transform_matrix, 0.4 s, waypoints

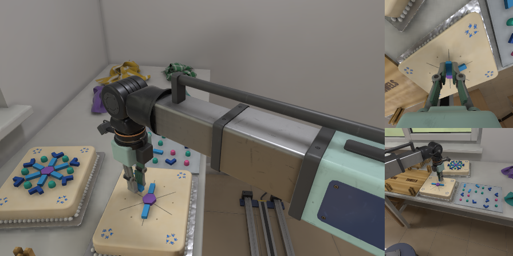R 655 254 88, 0 0 -100, 42 -91 0, 12. Base. Camera 208 379 538, 72 -44 -54, -51 -86 3
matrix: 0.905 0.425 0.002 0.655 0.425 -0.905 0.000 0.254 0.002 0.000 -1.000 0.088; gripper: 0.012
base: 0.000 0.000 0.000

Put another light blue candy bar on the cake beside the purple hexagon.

matrix: 0.902 0.433 0.002 0.655 0.433 -0.902 0.000 0.254 0.002 0.001 -1.000 0.069; gripper: 0.010
